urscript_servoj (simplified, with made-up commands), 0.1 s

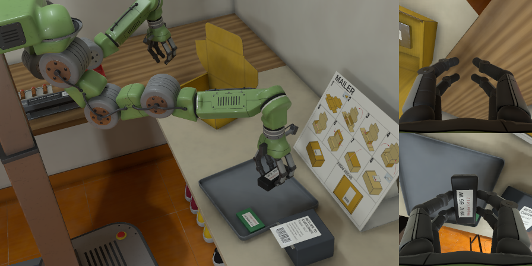R joints 36 31 60 3 38 -115 78, 537 -526 113, -1 0 -100, 26 -97 0, 38, tips 19 -28 146, 18 27 146, -18 27 146, -18 -27 146. L joints 9 -15 81 51 60 -149 -5, 512 267 152, 9 2 -100, -55 84 -3, 24, tips 19 20 147, 18 -20 146, -18 -19 146, -18 20 146. Torso joints 701. Base. Camera -62 -1528 1134, 29 75 -59, 90 -42 -10
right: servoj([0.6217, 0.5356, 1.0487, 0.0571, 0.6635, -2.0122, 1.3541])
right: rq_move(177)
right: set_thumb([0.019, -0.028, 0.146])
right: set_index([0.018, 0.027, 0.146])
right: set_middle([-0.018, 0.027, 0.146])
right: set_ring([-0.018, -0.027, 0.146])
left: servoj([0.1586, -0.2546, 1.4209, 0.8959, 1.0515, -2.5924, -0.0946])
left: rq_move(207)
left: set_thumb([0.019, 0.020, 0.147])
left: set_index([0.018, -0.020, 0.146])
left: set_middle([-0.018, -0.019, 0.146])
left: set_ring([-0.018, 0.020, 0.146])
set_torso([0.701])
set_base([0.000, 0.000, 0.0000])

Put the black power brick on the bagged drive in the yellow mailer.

right: servoj([0.6199, 0.5320, 1.0561, 0.0555, 0.6654, -2.0155, 1.3575])
right: rq_move(207)
right: set_thumb([0.019, -0.013, 0.141])
right: set_index([0.018, 0.005, 0.139])
right: set_middle([-0.018, 0.005, 0.139])
right: set_ring([-0.018, -0.006, 0.139])
left: rq_move(206)
left: set_thumb([0.018, 0.021, 0.146])
left: set_index([0.018, -0.021, 0.146])
left: set_middle([-0.018, -0.020, 0.147])
left: set_ring([-0.018, 0.020, 0.147])
set_base([0.000, 0.000, -0.0001])
